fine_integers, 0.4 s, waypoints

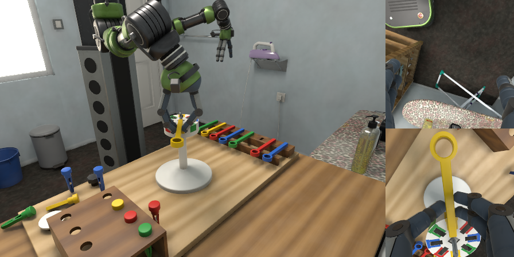R 422 -445 214, -6 -6 -100, -94 -34 8, 10, tips 0 -13 145, 12 13 147, -12 13 147. L 330 382 260, 0 0 -100, 17 99 0, 126, tips 0 75 145, 12 -74 147, -12 -74 147. Base. Camera 655 -944 449, -34 85 -41, 93 36 -3
42230,-44460,21363,25052,-17570,-267,958,0,-1338,14524,1151,1333,14663,-1152,1327,14685,32989,38157,26002,2637,31280,-26,12610,0,7518,14543,1151,-7410,14653,-1151,-7409,14653,0,0,0

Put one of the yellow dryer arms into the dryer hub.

42563,-43665,23971,25645,-16905,-332,1704,0,-1633,14521,1151,1735,14654,-1151,1725,14677,32988,38167,26001,2635,31267,-22,12610,0,7519,14543,1151,-7410,14652,-1151,-7410,14652,-14,-7,1
